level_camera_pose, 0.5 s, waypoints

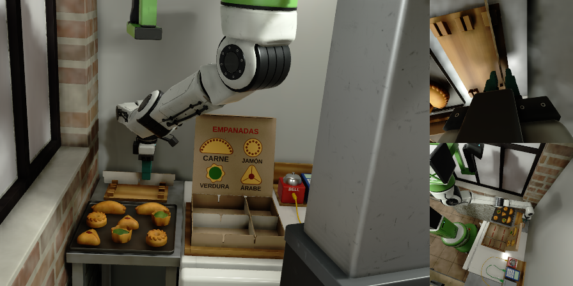R -184 646 1500, -1 100 7, -5 -7 100, 20. Base. Camera 696, 2 33 94, 100 -7 0
R454662625499600507495493600020 B500500500

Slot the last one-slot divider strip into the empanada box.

R454662625499600507496493600015
